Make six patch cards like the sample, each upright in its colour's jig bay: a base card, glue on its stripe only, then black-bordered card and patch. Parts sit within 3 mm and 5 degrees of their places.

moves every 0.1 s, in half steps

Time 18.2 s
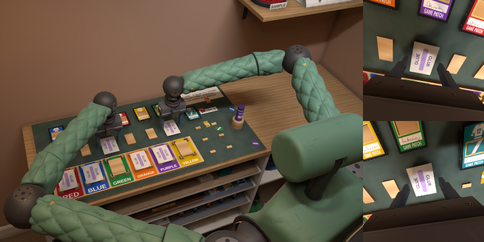C544 R505783539500600500592500539074e628696551 L441783508500600500592500539074e410715386

hold
hold
L502496501
hold
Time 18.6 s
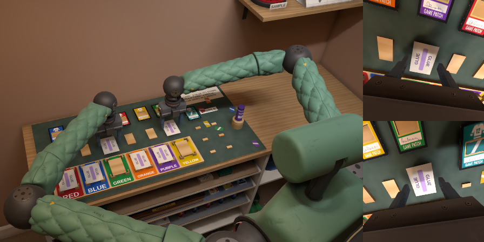C544 R505782539500600500592500539074e628696551 L442782508500600500592500539074e410715386

R499498497
R499498497
hold
hold
R501508498 L501508498
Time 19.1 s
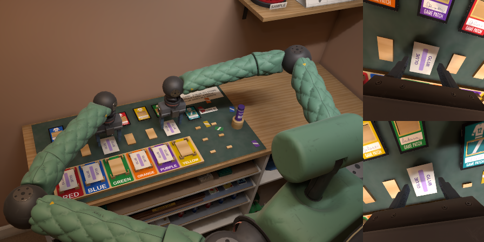C544 R505783538500600500592500539074e627696551 L442782508500600500592500539074e410715386

R501518498 L501520498
R501520498 L501522498
R500514500 L503514499
R503506499 L503508499
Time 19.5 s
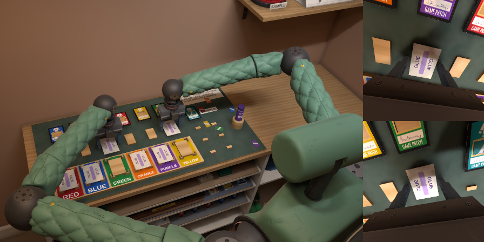C544 R504787538500600500592500539074e627698551 L441787508500600500592500539074e410717386

hold
hold
R503498499500498500488 L503496499500500500488
hold
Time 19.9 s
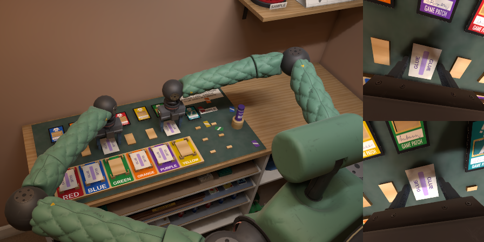C544 R505787538500600500592500539074e627698551 L441787508500600500592500539074e410718386

hold
R501498498500500500497 L501496498
L501496498500500500497
hold
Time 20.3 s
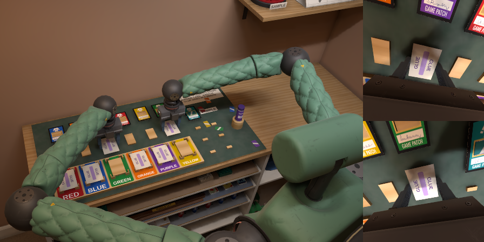C544 R505787538500600500592500540063e627698551 L441787508500600500592500539063e410717386

R503498499500500500496
R503498499500500500508 L503496499502500501496
L503496499501500503508
Le505500515
L503498499500500500500
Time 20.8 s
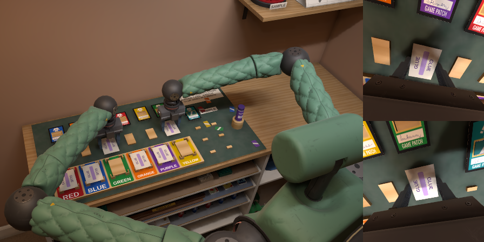C544 R505787538500600500592500540063e627698551 L441787508499600500592500539063e410717386

hold
hold
hold
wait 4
R503488499 L502488501
